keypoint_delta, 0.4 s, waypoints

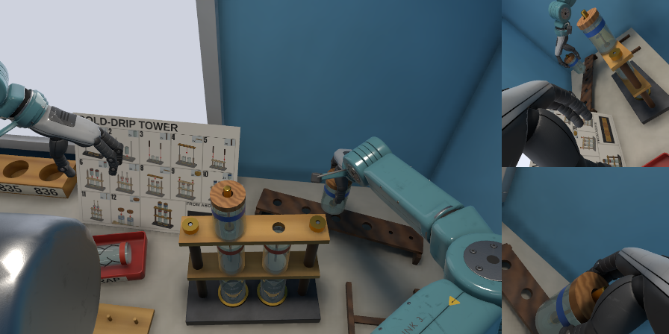R 204 688 580, 0 100 1, 10 -1 100, 50, tips 16 13 124, 24 79 125, 6 78 125. L -292 542 498, 0 100 0, -98 0 -19, 60, tips 15 -9 124, 24 -84 125, 7 -85 125. Base. Camera 894, 1 73 68, 100 -1 0

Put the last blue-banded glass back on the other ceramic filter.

R441382433508500514492501484t501525496i499489499m500487497 L500500500495500499504500500t500500500i500500500m500500500
